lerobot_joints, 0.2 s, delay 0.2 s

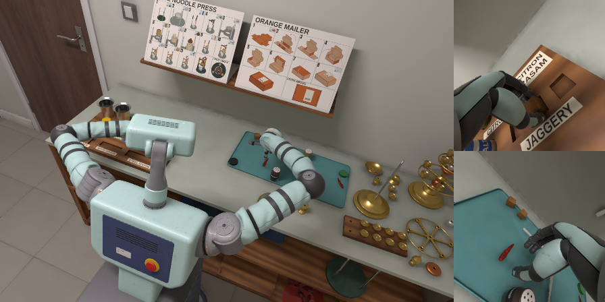R joints 117 71 -99 95 92 -64 79, 662 -242 110, 0 0 -100, 100 -6 0, 37, tips 13 15 105, 18 64 105, 3 64 105. L joints 68 83 -53 117 76 -74 81, 569 281 35, 0 0 -100, -100 1 0, 25, tips 13 -20 105, 18 -58 106, 3 -58 105. Torso joints 121. Base. Camera -325 -319 1056, 69 19 -70, 35 -93 9
{"right_j1.pos": 116.8, "right_j2.pos": 71.3, "right_j3.pos": -99.5, "right_j4.pos": 95.1, "right_j5.pos": 91.8, "right_j6.pos": -63.6, "right_j7.pos": 78.6, "right_grip.pos": 45, "right_thumb_x.pos": 12.8, "right_thumb_y.pos": 14.8, "right_thumb_z.pos": 104.6, "right_index_x.pos": 17.9, "right_index_y.pos": 64.0, "right_index_z.pos": 105.4, "right_middle_x.pos": 3.2, "right_middle_y.pos": 64.1, "right_middle_z.pos": 104.9, "left_j1.pos": 68.3, "left_j2.pos": 82.5, "left_j3.pos": -53.3, "left_j4.pos": 117.5, "left_j5.pos": 76.3, "left_j6.pos": -74.2, "left_j7.pos": 80.7, "left_grip.pos": 32, "left_thumb_x.pos": 12.9, "left_thumb_y.pos": -19.7, "left_thumb_z.pos": 104.7, "left_index_x.pos": 17.6, "left_index_y.pos": -57.6, "left_index_z.pos": 105.5, "left_middle_x.pos": 3.3, "left_middle_y.pos": -57.9, "left_middle_z.pos": 105.2, "t1.pos": 120.6, "forward.pos": 0.0, "left.pos": 0.0, "turn_left.pos": 0.0}

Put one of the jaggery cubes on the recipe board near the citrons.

{"right_j1.pos": 116.0, "right_j2.pos": 72.5, "right_j3.pos": -99.3, "right_j4.pos": 94.9, "right_j5.pos": 91.7, "right_j6.pos": -62.8, "right_j7.pos": 77.0, "right_grip.pos": 45, "right_thumb_x.pos": 12.9, "right_thumb_y.pos": 14.6, "right_thumb_z.pos": 104.6, "right_index_x.pos": 17.9, "right_index_y.pos": 63.6, "right_index_z.pos": 105.3, "right_middle_x.pos": 3.3, "right_middle_y.pos": 63.6, "right_middle_z.pos": 104.9, "left_j1.pos": 70.1, "left_j2.pos": 83.2, "left_j3.pos": -52.7, "left_j4.pos": 117.6, "left_j5.pos": 79.3, "left_j6.pos": -75.8, "left_j7.pos": 80.2, "left_grip.pos": 46, "left_thumb_x.pos": 12.9, "left_thumb_y.pos": -14.1, "left_thumb_z.pos": 104.7, "left_index_x.pos": 17.6, "left_index_y.pos": -64.6, "left_index_z.pos": 105.4, "left_middle_x.pos": 3.3, "left_middle_y.pos": -64.1, "left_middle_z.pos": 105.1, "t1.pos": 120.6, "forward.pos": -0.1, "left.pos": 0.0, "turn_left.pos": 0.0}
